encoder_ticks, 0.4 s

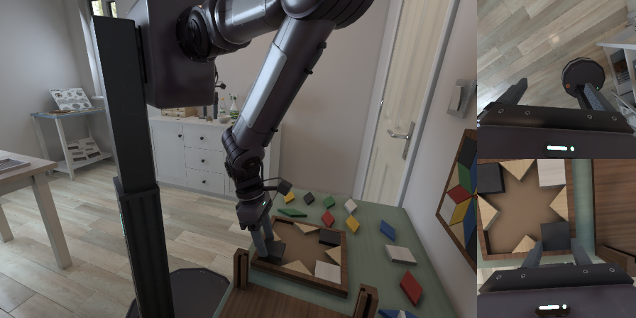R joints 12 97 -107 133 23 -49 128, 113 -385 52, 18 -26 -95, -82 -57 0, 53. L joints -11 109 0 128 -69 7 131, 338 366 244, 0 0 -100, 0 -100 0, 110. Torso joints 835. Base. Camera -201 -740 442, 51 79 -34, 84 -54 1
2188,3146,834,3558,2311,1490,3506,53,1919,3284,2046,3503,1259,2130,3539,110,835,0,0,2048

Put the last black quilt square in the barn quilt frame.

2185,3134,831,3548,2316,1488,3507,48,1919,3284,2045,3503,1259,2129,3539,110,835,0,0,2048
